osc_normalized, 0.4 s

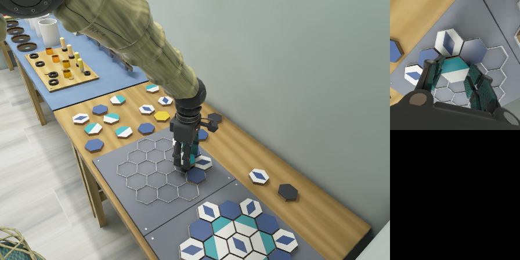R 734 -369 862, 0 0 -100, -89 -45 0, 55. Base. Camera 305 -825 1488, 55 54 -64, 74 -67 6

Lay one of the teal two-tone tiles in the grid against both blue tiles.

[-0.008, 0.022, -0.008, -0.001, -0.002, -0.038, 0.05, 0.000, 0.000, 0.000]
